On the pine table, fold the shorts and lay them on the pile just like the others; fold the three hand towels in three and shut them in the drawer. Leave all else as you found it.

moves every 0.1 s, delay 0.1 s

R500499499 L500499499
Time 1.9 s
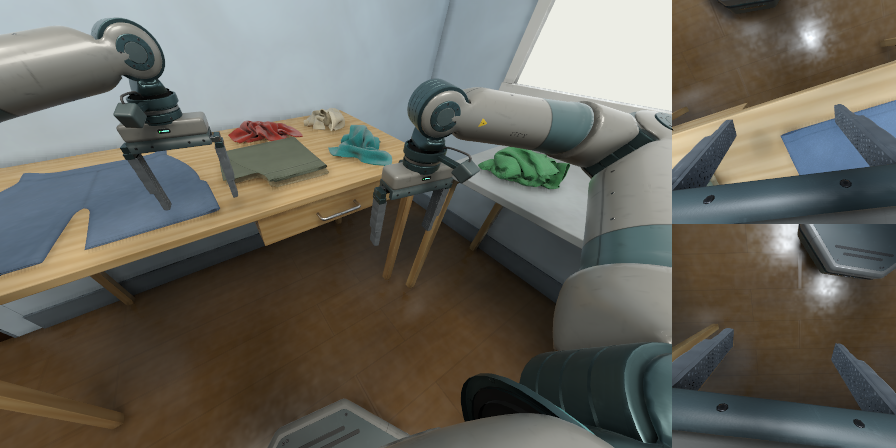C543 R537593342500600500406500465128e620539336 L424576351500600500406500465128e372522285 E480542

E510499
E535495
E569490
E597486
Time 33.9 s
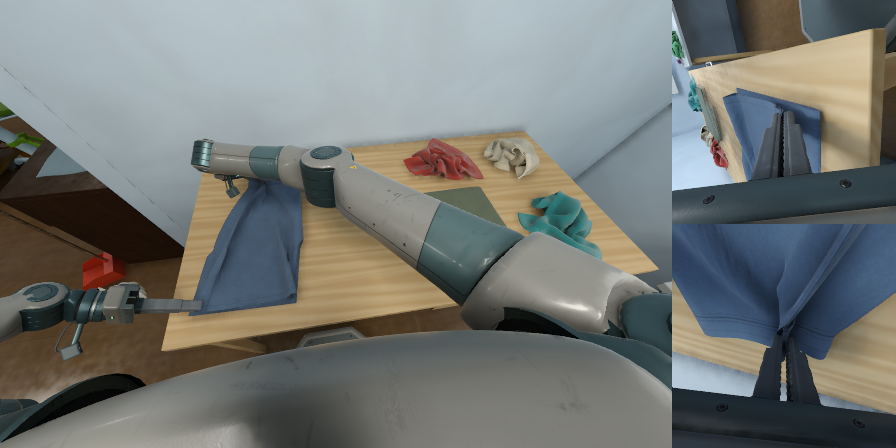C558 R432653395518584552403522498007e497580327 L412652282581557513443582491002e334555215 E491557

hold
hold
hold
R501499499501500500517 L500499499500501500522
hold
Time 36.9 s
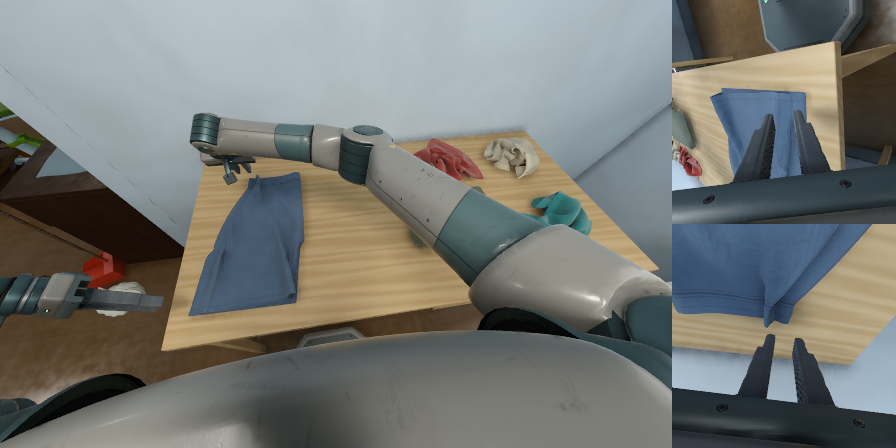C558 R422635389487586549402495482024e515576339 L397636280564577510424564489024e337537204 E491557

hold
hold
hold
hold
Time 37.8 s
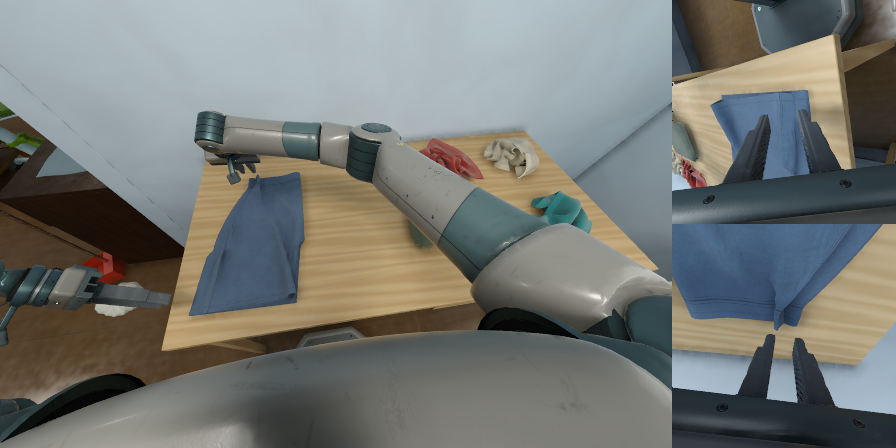C558 R428633387489587548401495486024e520576341 L400636282561579505421561499036e336541208 E491557

R541483485495509499506e526501508 L516502514505522512506
R541483485495509499500e527500508 L515502513505523512500
R541484485496508499500e527501507 L515502513505522511507
R541485486496508500500 L515502513505523511500
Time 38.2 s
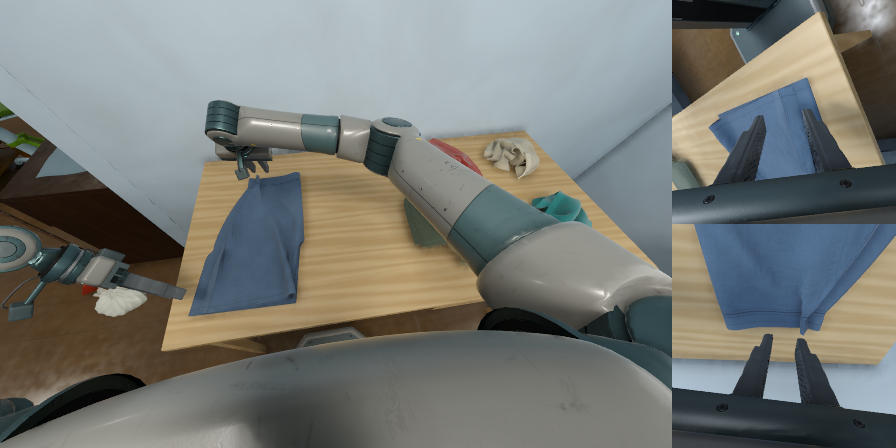C558 R440628383493589545400495495030e529576344 L405637286551586495416550521048e334552217 E491557

R541485486496509500500 L514503512505523511506
R540486487495509499500e527488509 L513503512506523511500e505529541
R539486487495509499504e526483509 L513503511506522511506
R539486487495508499500e527477510 L512503510505522512500
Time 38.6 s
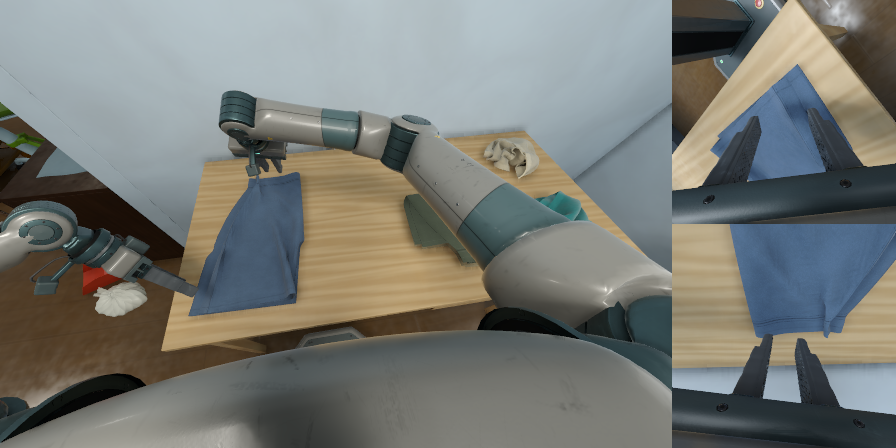C558 R452624379497591541400495505030e539575347 L409638290538592489419539544061e334563229 E491557

R539487487495508499500e528476509 L511503509505522512506
R539488487495508499500e528474508 L510503508505523512500
R538489487495509499500e528473507 L509503507505523511507
R538490487495509500500e528472506 L509503507505523511500
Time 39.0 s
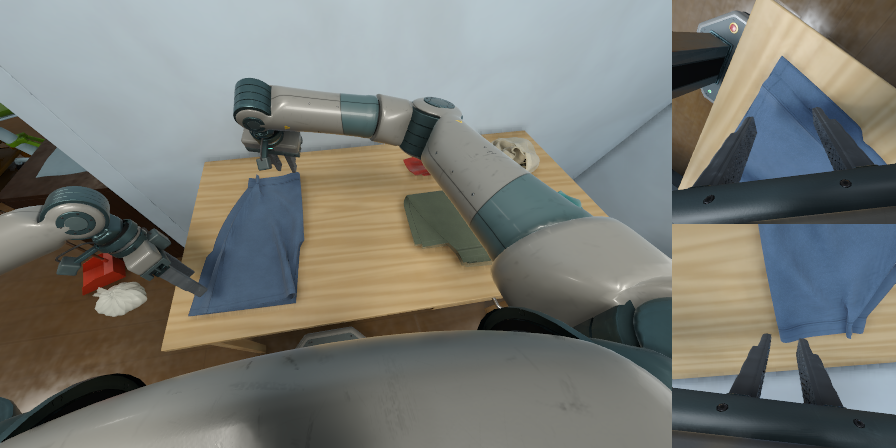C558 R464620375501593537401496513034e548568350 L412640293524596487428527564073e337570242 E491557

R538491487495509500504e529472505 L509504505505522511503
R537492488495509500500e528478503 L509505505506522509500
R537493489495508499500e526481502 L510508504506521506504
R536494489495508499500e526485501 L510512504506520504500
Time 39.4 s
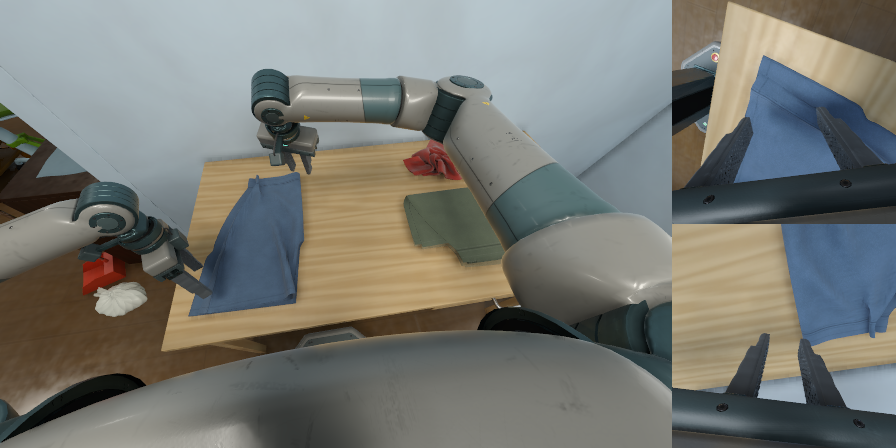C558 R475618371505595532403497523038e557560351 L415641295510599488444515581083e340576253 E491557

R535495489496508499500e526489500 L510516503506520503504
R534496489496509500500e528489499 L509518503506520503500
R535497490496509500504e527484499 L508519503506520503504
R535498491496509500500e528486497 L507520503506520502500
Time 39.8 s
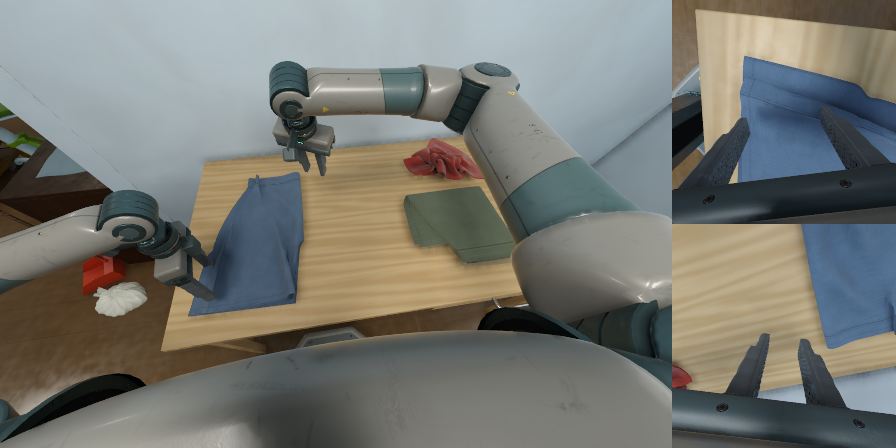C558 R486616368508596527405499532038e566555351 L417646297504600493462508592091e343580257 E491557

R534499491496509501500 L505519502506519502500
R533498491496510502500 L503516502505514501500
R533500490496510502503 L502515500
R533500491497510502500 L502513500
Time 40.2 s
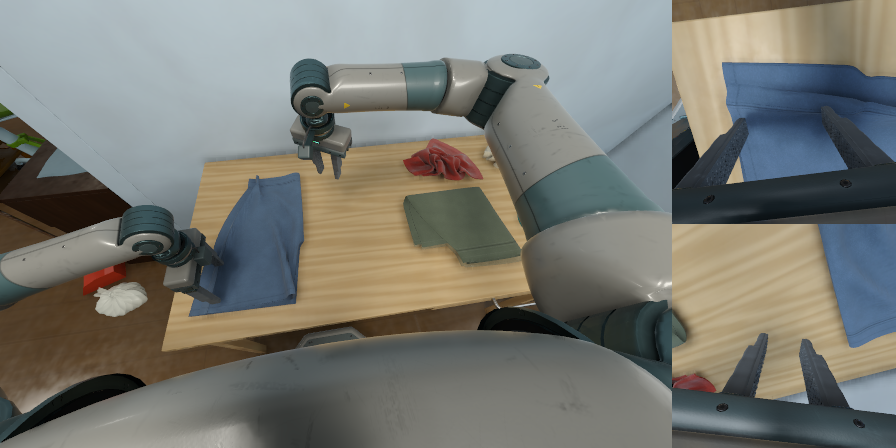C558 R496616366509597523409499541042e575553351 L419653298501600499482501598095e344584257 E491557

R532499492497510502500 L501511499
R532500492497510503500 L501509499
R531500492497510503503 L500507499
R531500492497510503500 L500505499
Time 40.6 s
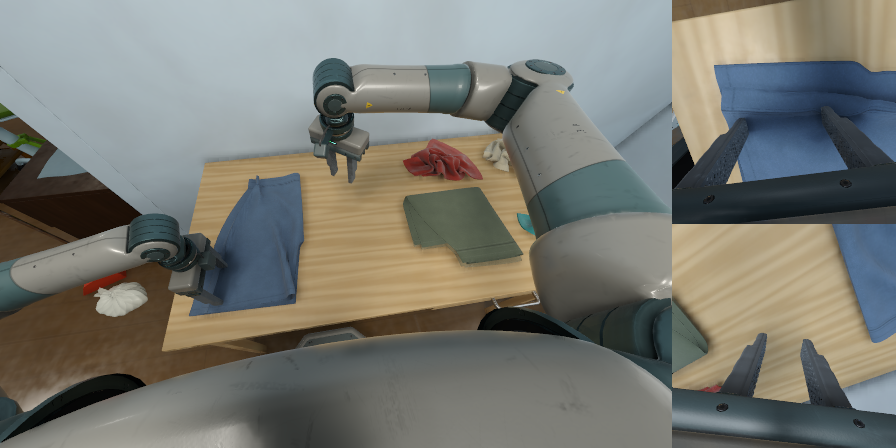C558 R506617364509598519414498550045e584554349 L419656298501600500485500599095e344586257 E491557

R531500492497510502500 L498502499
R531500492497510502500 L496500499
R530500492497510502503 L493500498
R530501492497510502500 L491500498
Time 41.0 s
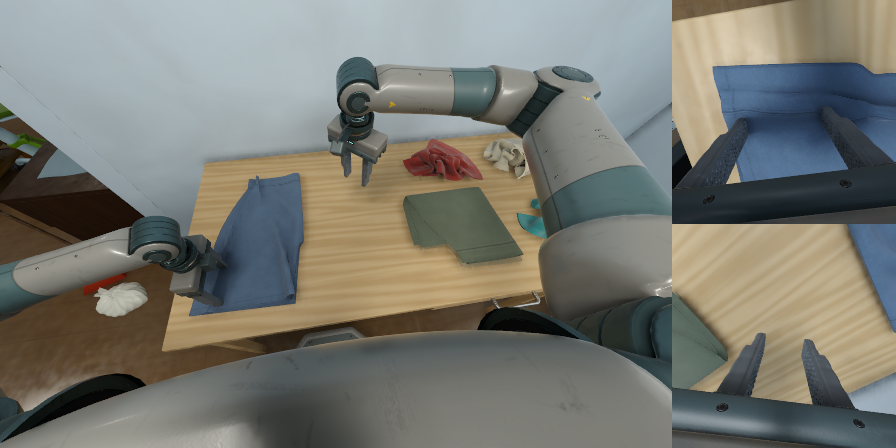C558 R515617361508599515420498559048e594555346 L418658298501600500485500599095e344586256 E491557

R530501493497510502500 L488500497
R529501493497510502500 L486500497500500501500
R529501493497510503503 L486499497
R528502493497510503500 L486499497
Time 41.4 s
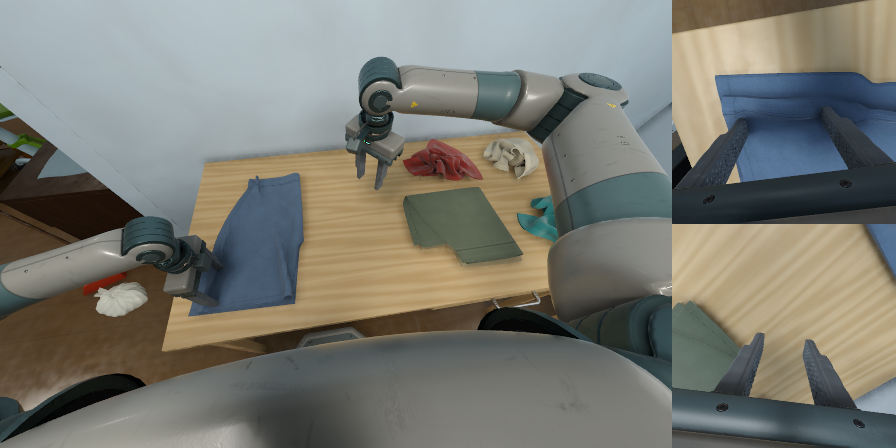C558 R524618359507599511427498568051e604556342 L415658297501600500485500599095e342584253 E491557

R528502494497510503500 L486500497
R528503494497510502500 L487500497
R527503494497510502503 L488500497
R527503494497509502500 L490500497
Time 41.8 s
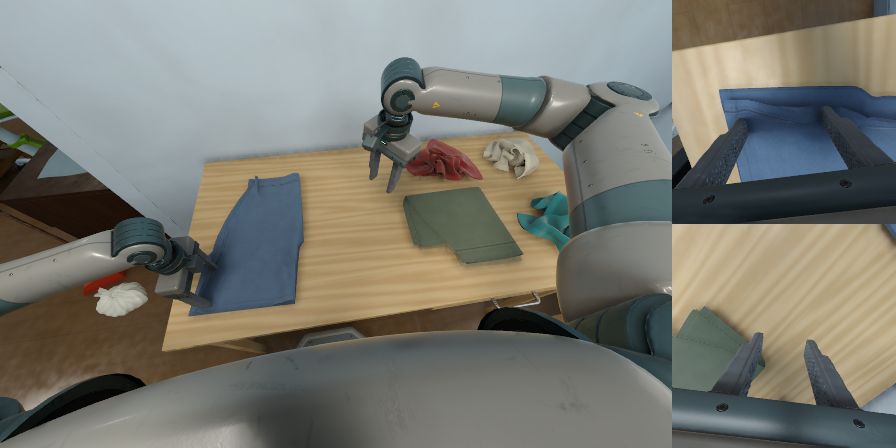C558 R533618358505600507434498575054e613557337 L410658297500600500485500599095e340581249 E491557

R527503495497510502500 L492498498
R526504495497510503500 L493492499
R525504495498510503503 L495484501
R525505495498510503500 L497472504
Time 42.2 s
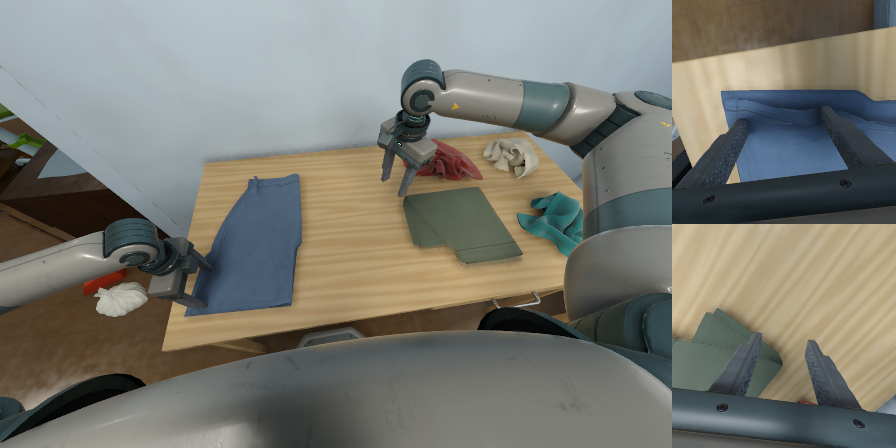C558 R541620357503600503443499582057e621558332 L407657296500600500485500599095e339579247 E491557

R524505496498509502500 L498465505
R518504497498507501500 L499470504
R511502498
hold
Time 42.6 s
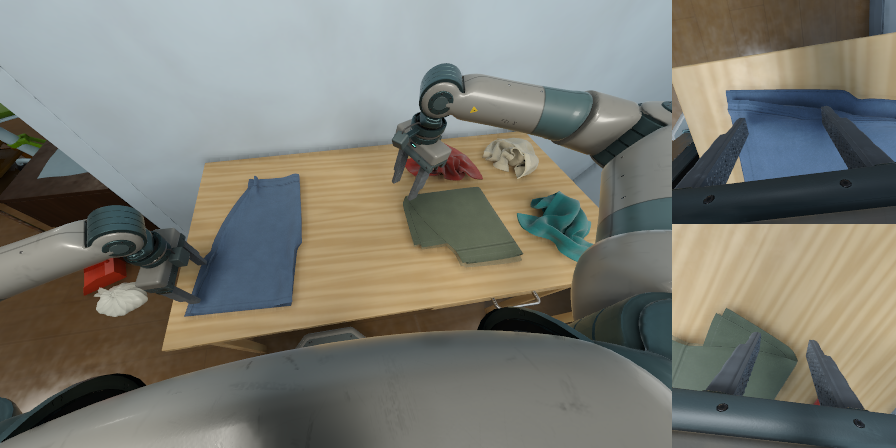C558 R548621356500600501451500587060e627559326 L406649298500600500485500599095e338576247 E491557

hold
hold
hold
L508495515500500500492
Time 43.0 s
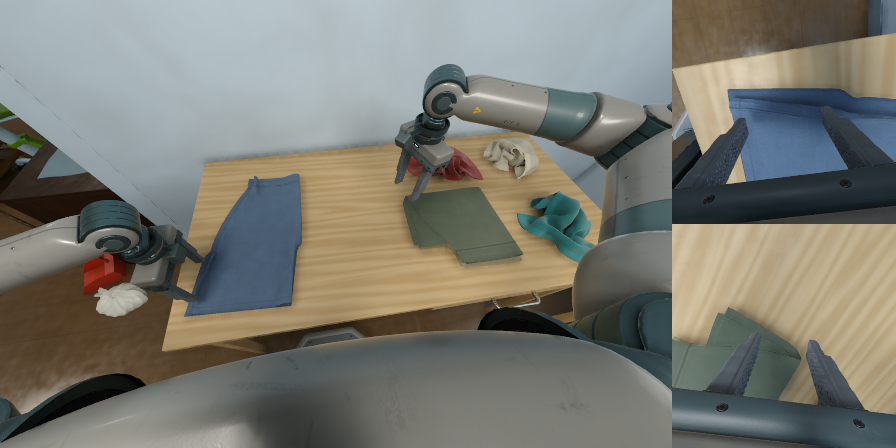C558 R549622355501600500453500588060e628559325 L406647298500600500485500599095e338575248 E491557

L515492530500500500485
L521489543
L522489548500500500492
L523489548
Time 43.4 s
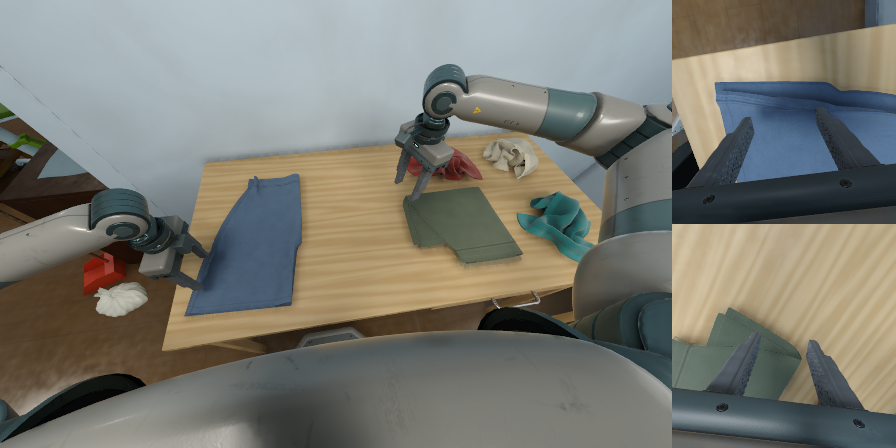C558 R549622355501600500452500588060e628559326 L409645305500600500485500599080e341578255 E491557

L522490548500500500493
L521491547
L520492548501500500492
R500499499 L519494548
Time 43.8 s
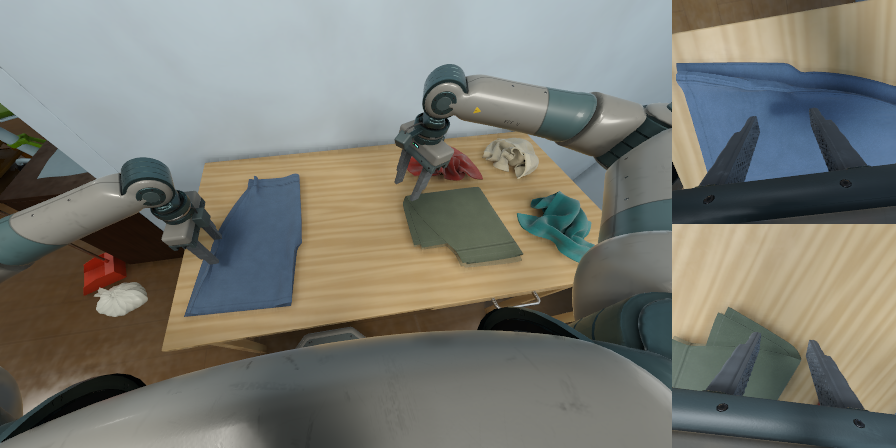C558 R549622355501600500452500588060e628559325 L416642320500600499485501599065e348581270 E491557

L519495548501500500493
L518496548
L517497548501500500494
L515498548
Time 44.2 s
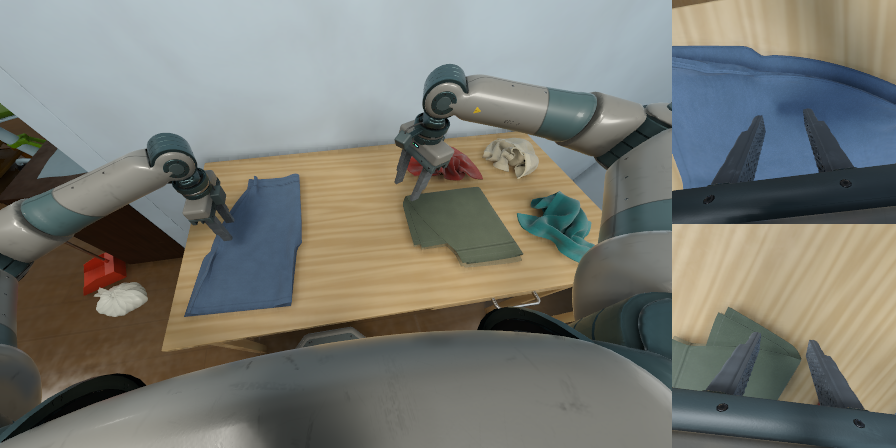C558 R549622355501600500452500588060e628559325 L422641337500600499485501599044e358583286 E491557

L515499549501500500494
L515500551
L515502553501500500495
L514504554
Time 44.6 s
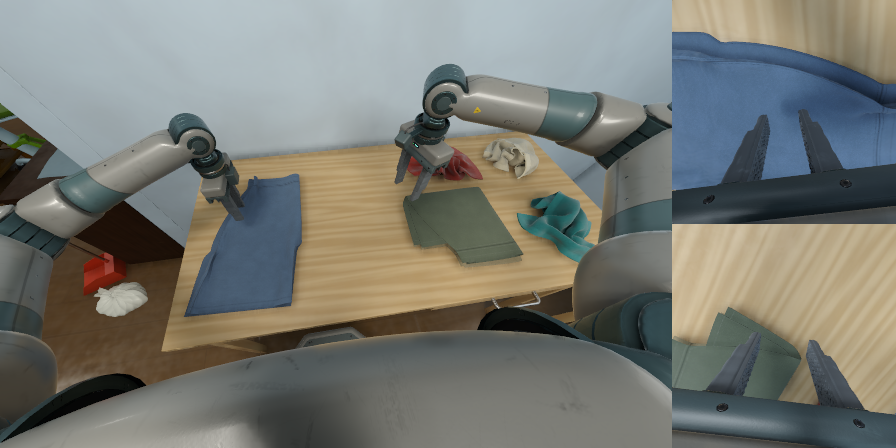C558 R549622355501600500452500588060e628559325 L426641351501600499485501599038e364584294 E491557

L514504555501500500494
L513505553
L512506552501500501494
L510507548
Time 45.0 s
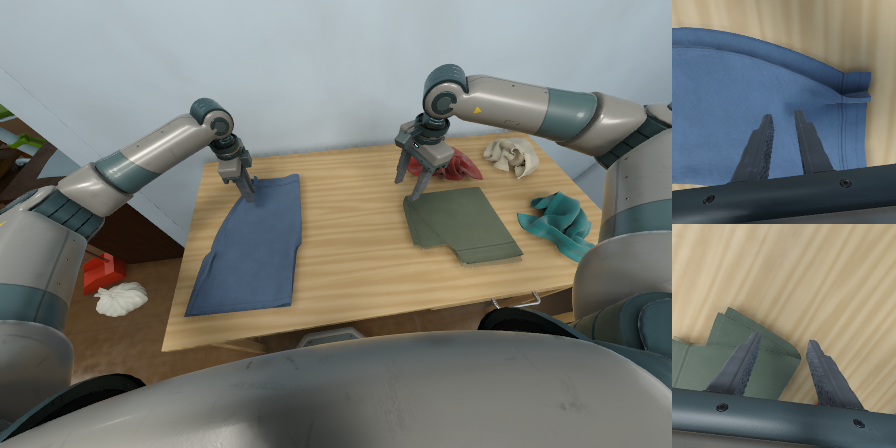C558 R549622355501600500452500588060e628559325 L431642368501600499485501599027e375583304 E491557

L508508545501500500495
L506508539
L503509533
L501512527
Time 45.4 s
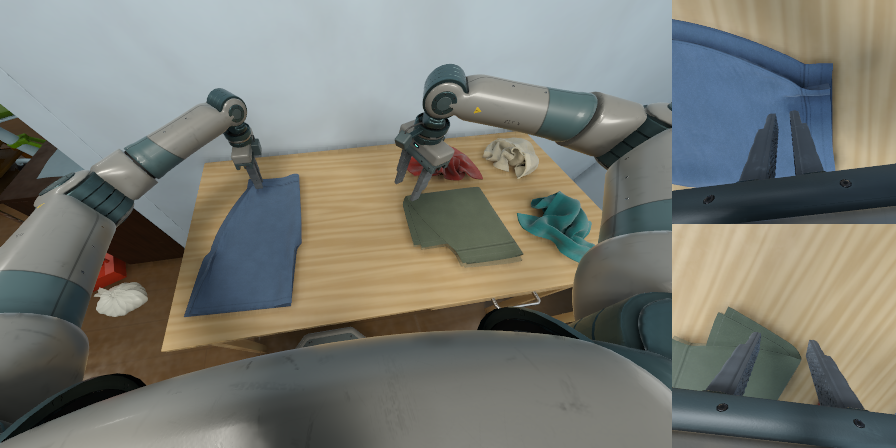C558 R549622355501600500452500588060e628559325 L434645382501600499485501599016e386582312 E491557

L500515523
L499518520
L499520517
L499520513
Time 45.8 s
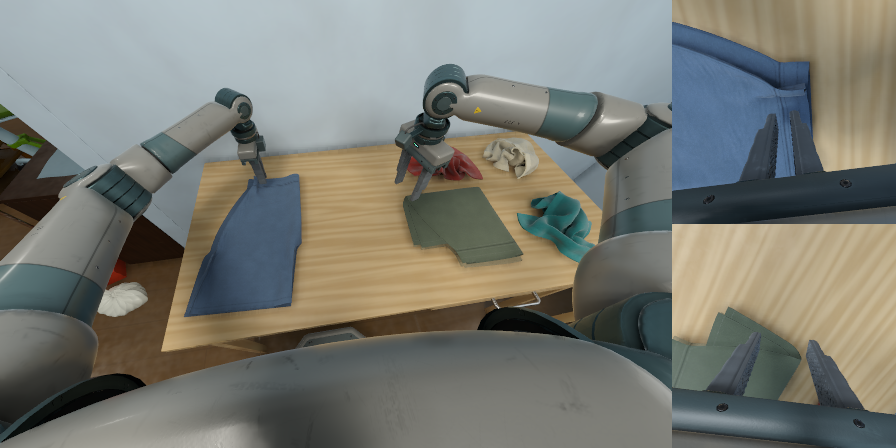C558 R549622355500600500452500588060e628559325 L434649391501600499485501599016e392583316 E491557

L499517509
L496511505
L493506501
L487503499
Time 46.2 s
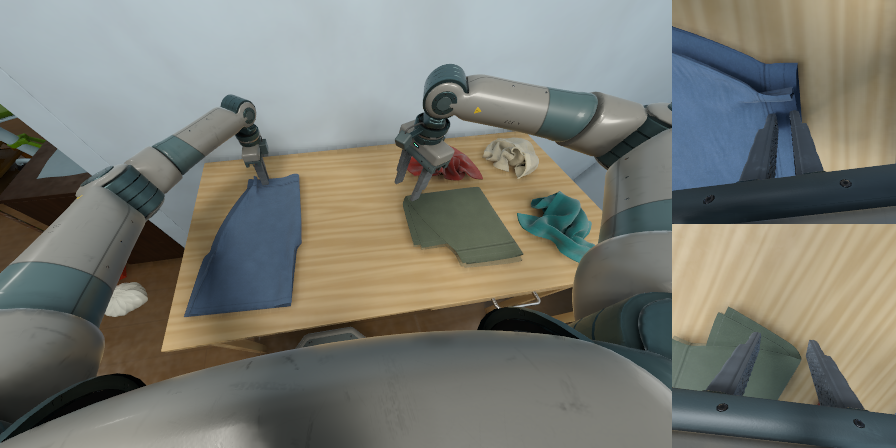C558 R549622355500600500452500588060e628559325 L434655394501600499485501599016e397584317 E491557

L482501497e491498498
Re500499501 L480501496
L480500496
L481500496
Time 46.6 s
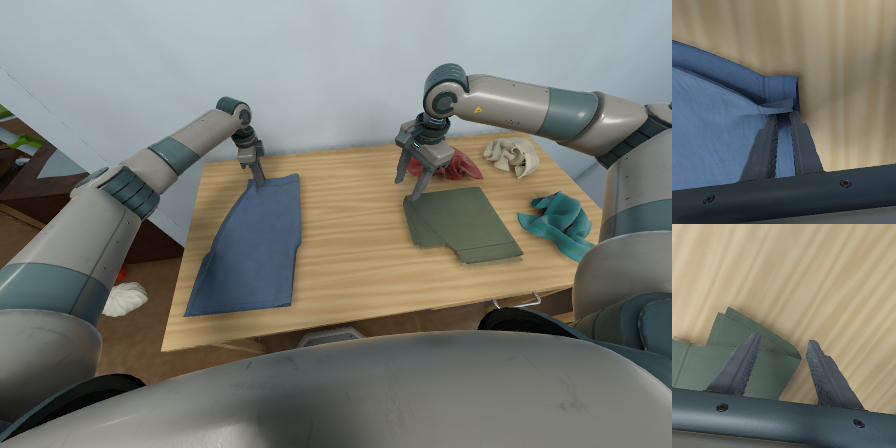C558 R549621355500600500452500588060e628558325 L429656394501600500485500599016e394584316 E491557

L483500496
L485501496
L486501496
L487501497
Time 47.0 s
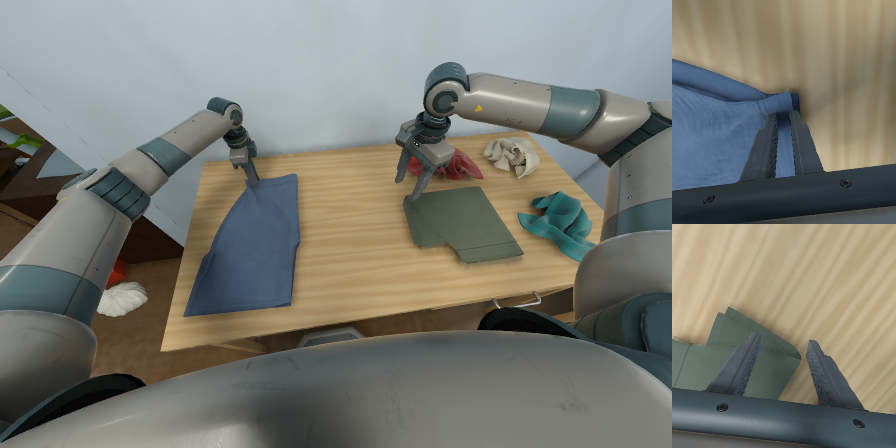C558 R549621355500600500452500588060e628558325 L424656393501600500485500599016e390583315 E491557

L488500497
L490500497
L492499498
L494494498
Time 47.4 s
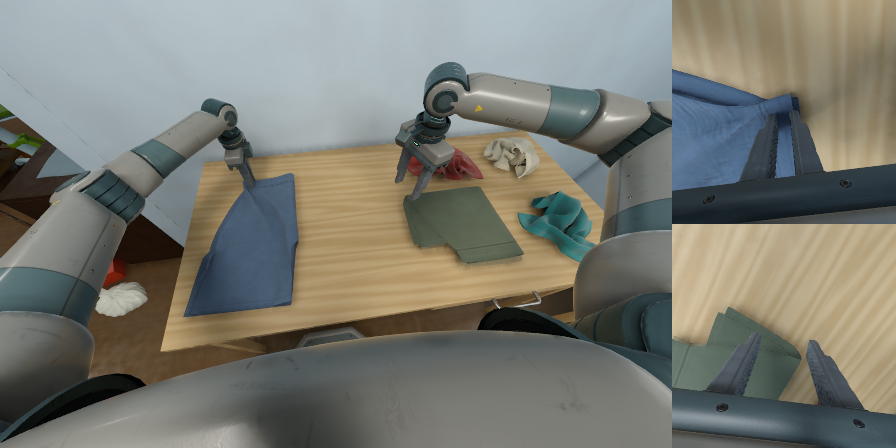C558 R549621355500600500452500588060e628558325 L420656393501600500485500599016e388583313 E491557

L495489499500500501504
L496482499
L499478499500500500511
L504477500499500500500
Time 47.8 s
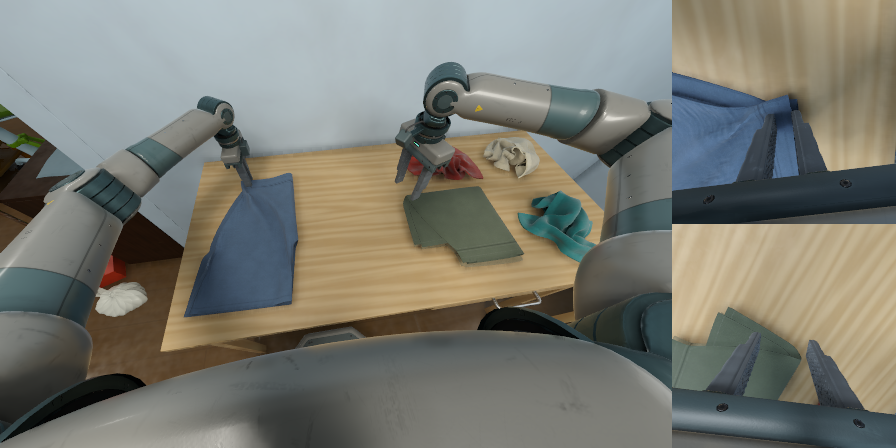C558 R549621355500600500452500588060e628558325 L419654393500600500485500599020e387582313 E491557

L510478501497500499508
L519480502496500499500
L527482503495500499509
L532486503495500499500
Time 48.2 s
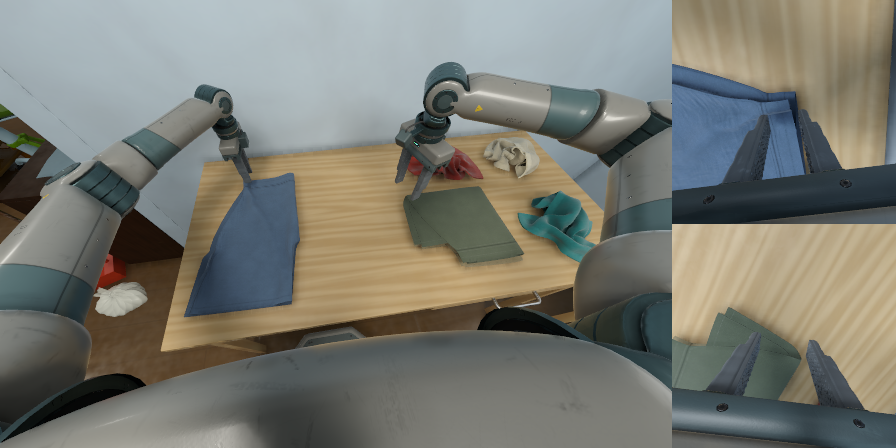C558 R549621355501600500452500588060e628558325 L421647393501600498484502599037e389579315 E491557

L534489504495500500500
L531495503496500500500
L529500503497500500500
L526507503
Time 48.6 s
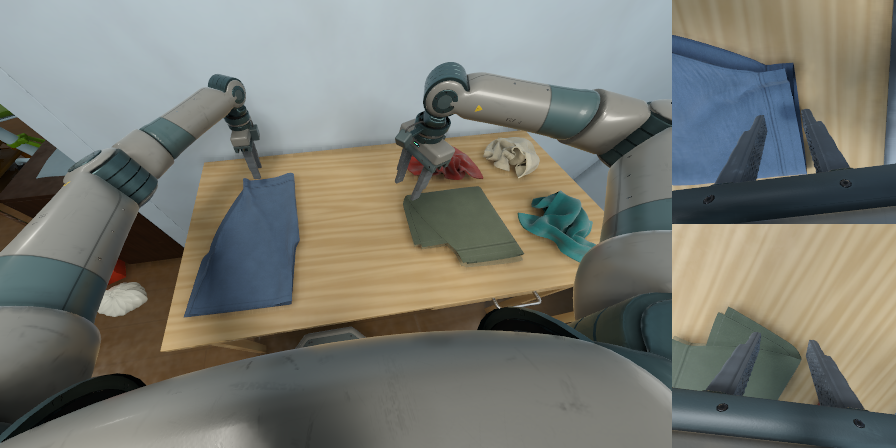C558 R549621355501600500452500588060e628558325 L431644395501600492485508598046e398577320 E491557

L524510502498500500500
L517509501
hold
L504502499
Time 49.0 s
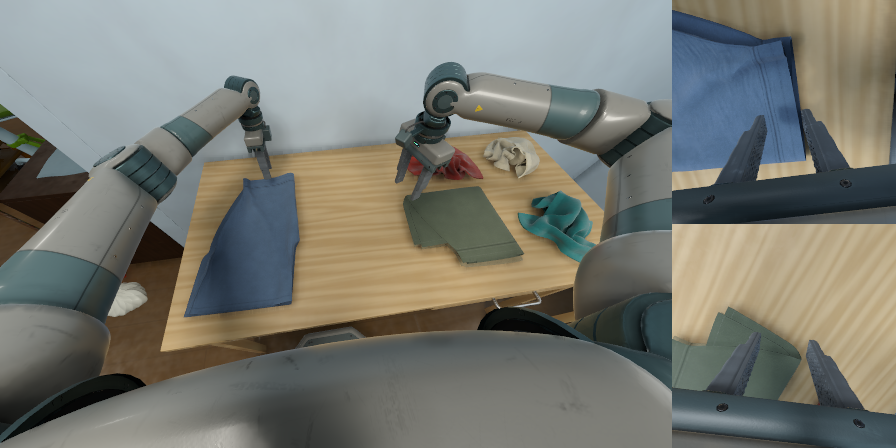C558 R549621355500600500452500588060e628558325 L439646396501599490484510598046e405578323 E491557

hold
hold
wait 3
L498499498
hold
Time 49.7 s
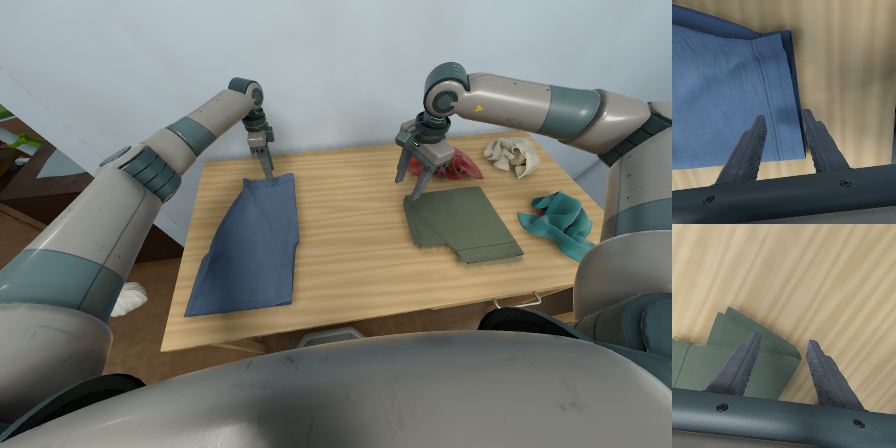C558 R549621355500600500452500588060e628558325 L440647396501599490484510598046e406578324 E491557

L497499498
hold
hold
hold
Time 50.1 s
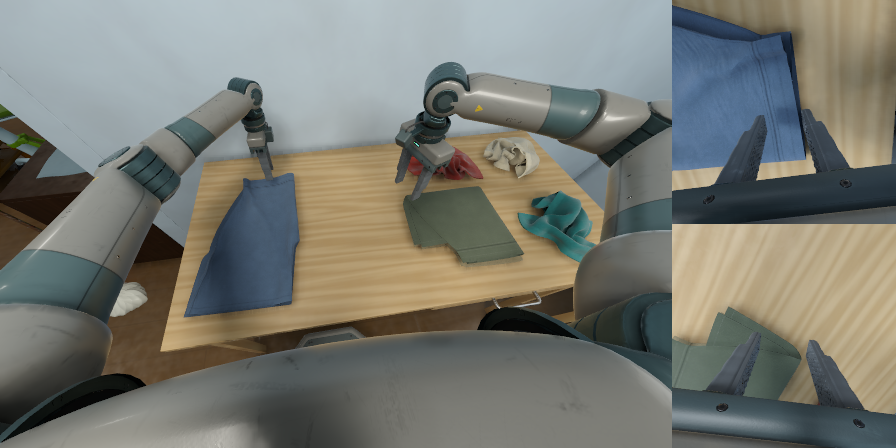C558 R549621355500600500452500588060e628558325 L439647396501599490484510598046e406578323 E491557

L497505498501500499504
L495511498501500500507
L493515498
L493516498502501500504
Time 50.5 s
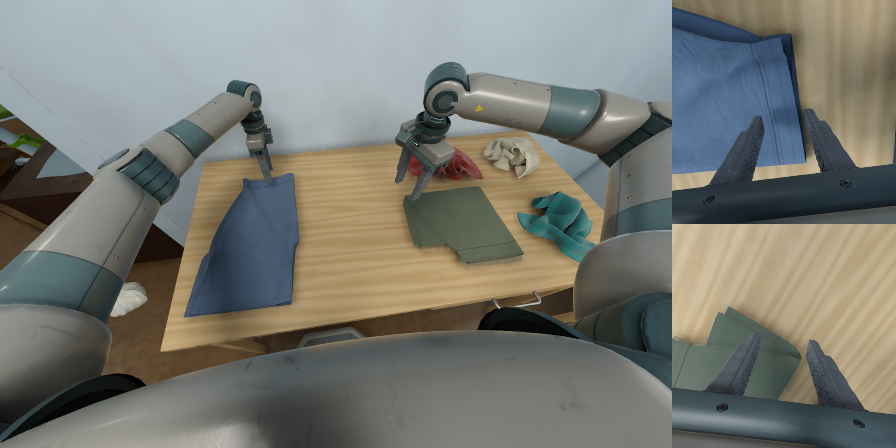C558 R549621355500600500452500588060e628558325 L438649396501600490484510598053e405579323 E491557

L494514498e498505498
L495513498502500500500
L497511498
L498510498
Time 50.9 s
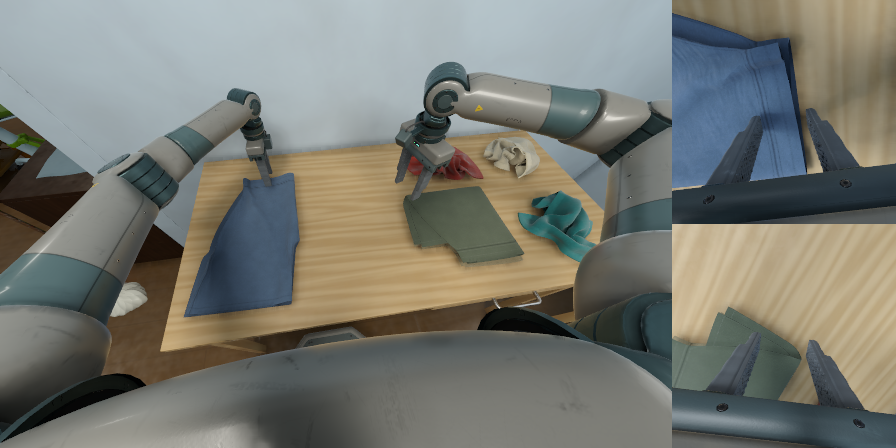C558 R549621355500600500452500588060e628558325 L437654396501600492485508599057e404581322 E491557

L499508499
L499507499
L500505499
L500504498500500500495
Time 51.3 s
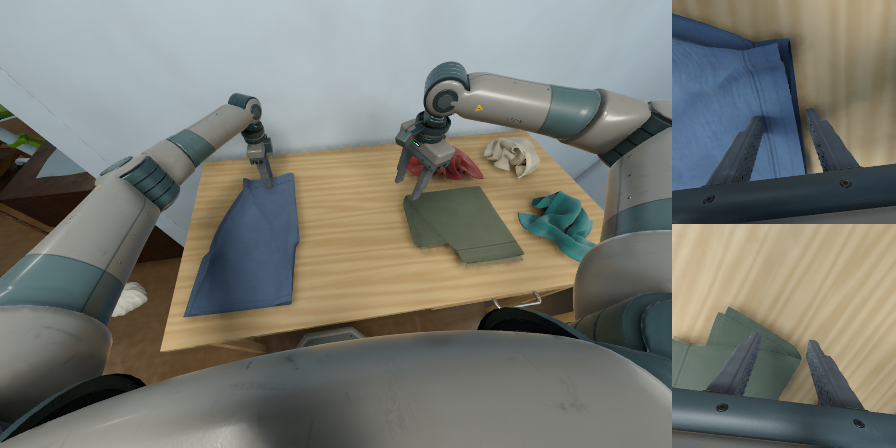C558 R549621355500600500452500588060e628557325 L436657396501600492485508598057e404582321 E491557

L500502497
L500501496500500500495
L500500496499500500500
L500500495499500499492
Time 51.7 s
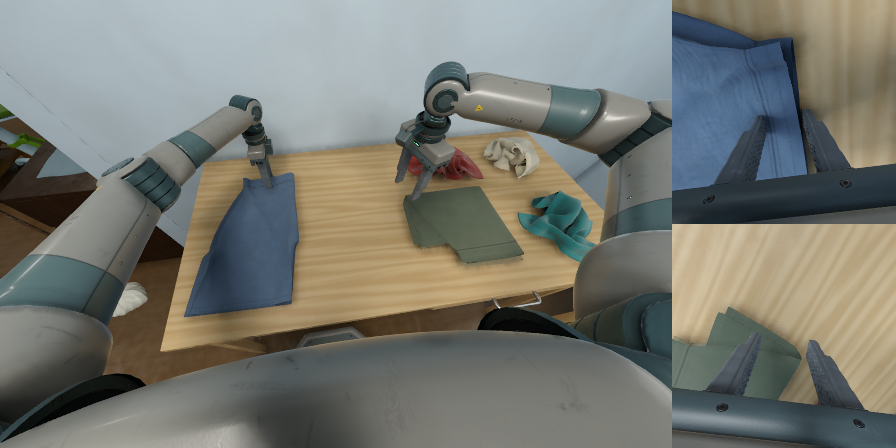C558 R549621355500600500452500588060e628558325 L437657395501600492485508598047e404583321 E491557

L500500495498500499500
L500500495498500499496
L500500495498500500500
L500500494498500500494
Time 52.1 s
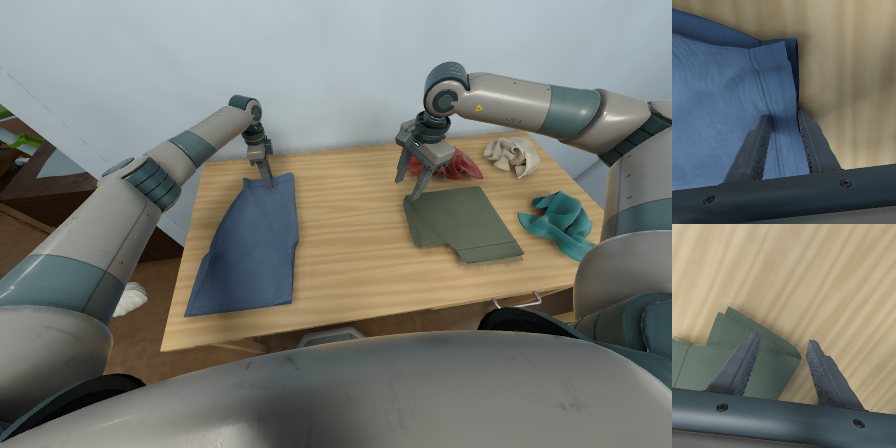C558 R549621355500600500452500588060e628558325 L437657394502599490485511598036e405583321 E491557

L500500494497500500500
L500501494497500500494
L500500494496500499500
L500500494496500499495
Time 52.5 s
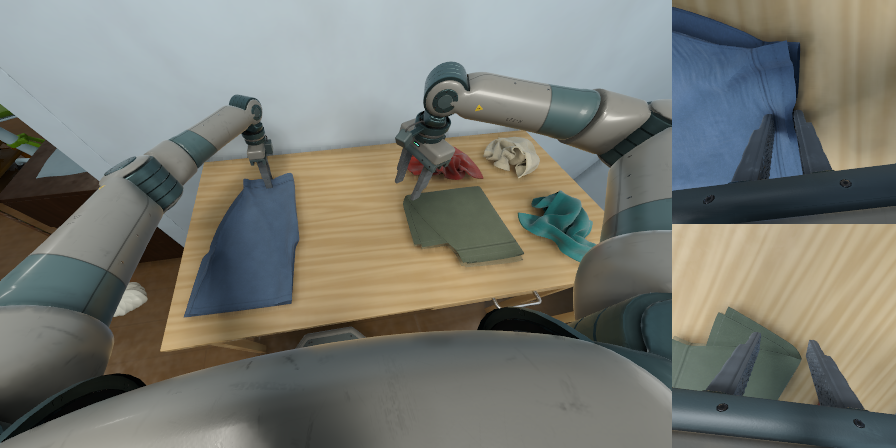C558 R549621355500600500452500588060e628558325 L437657393502599487485513598026e405582322 E491557

L500500494
L500500494497500500494
L500500493
L500500493499500500492
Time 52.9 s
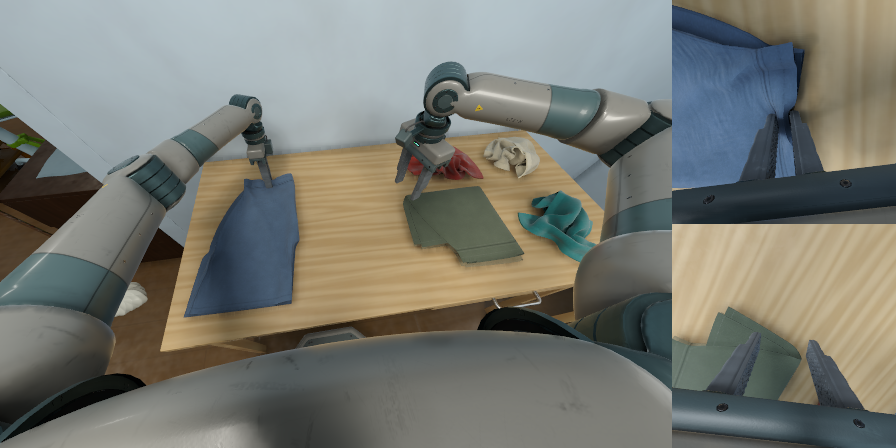C558 R549621355500600500452500588060e628558325 L437657392503599483485517597016e407582322 E491557

L500500494500500500492
L500500494500500500494
L499500495500500500494
hold
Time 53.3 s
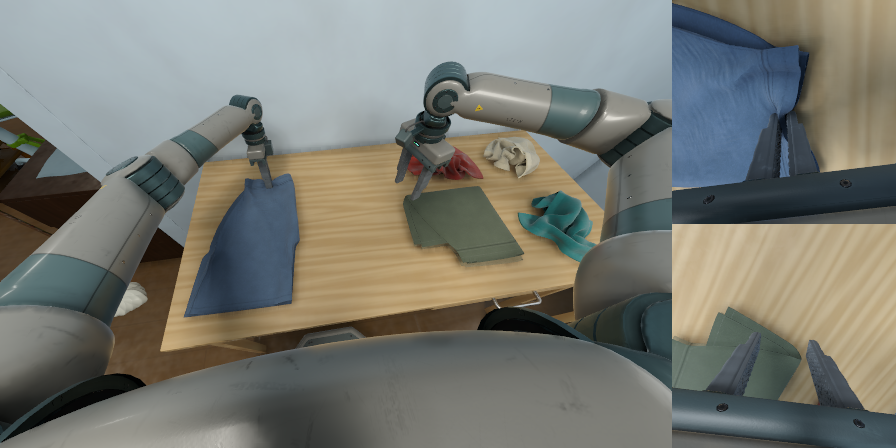C558 R549621355500600500452500588060e628558325 L437657390503599483485517597009e406583322 E491557

hold
hold
L500496497501500500500
L500491496502500500500
L500487494504500500500
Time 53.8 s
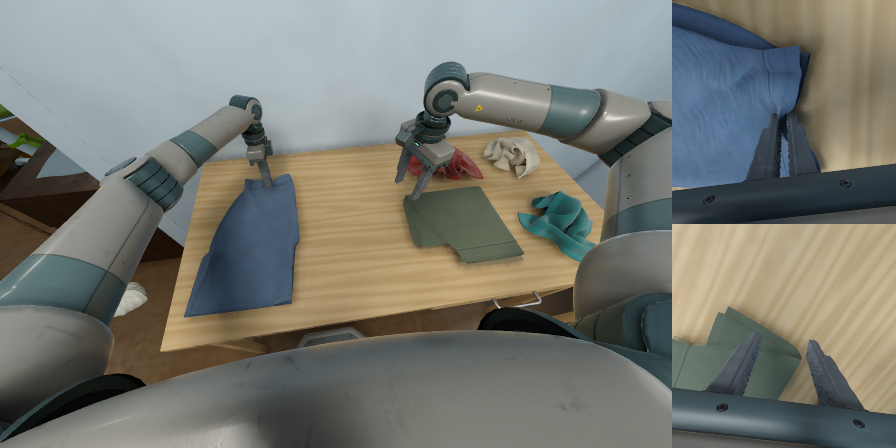C558 R549621355500600500452500588060e628558325 L437657390503599483485517597009e405583322 E491557

L500484492504500500500
L500482490504500500500
L501480489504501500500
L501478488504500501500
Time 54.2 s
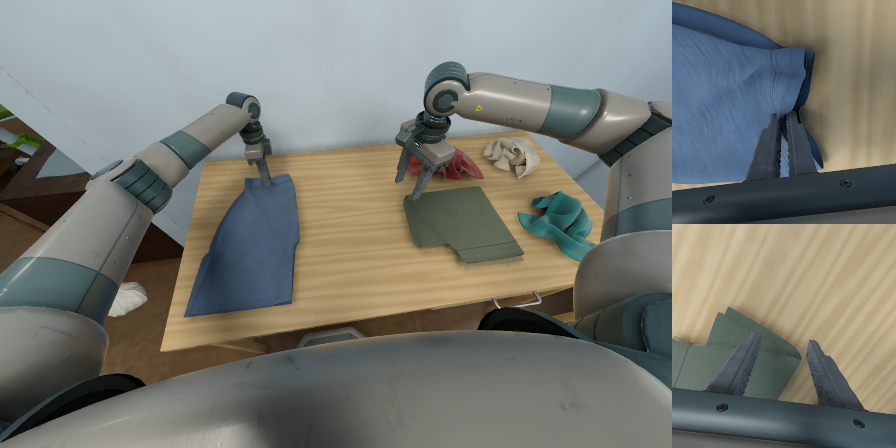C558 R549621355500600500452500588060e628557325 L438653388502599487485513598009e400583319 E491557

L501477488504500501500
L501475487506500501500
L501473486507500501500e478492491
L501471485509500501500e475490490
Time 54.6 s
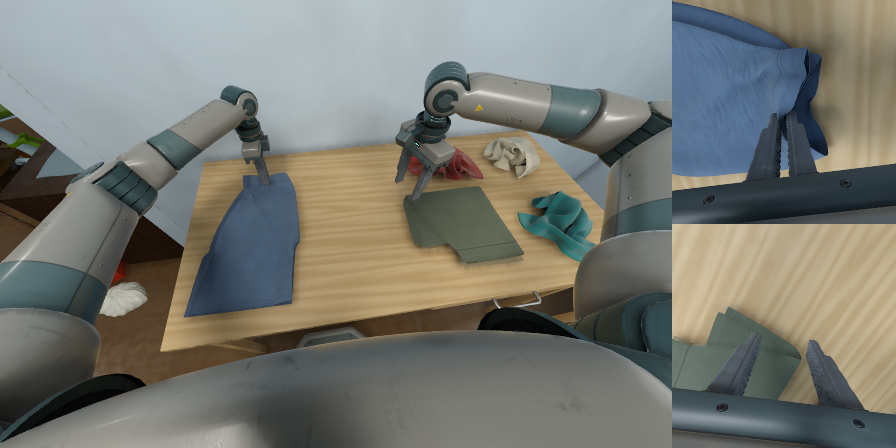C558 R549621355500600500452500588060e628557325 L438646385501600492485508598008e394581317 E491557

L502469483509500501500e476491489
L502468481510500501500e477492489
L502467479510500501500
L503468478510500501500
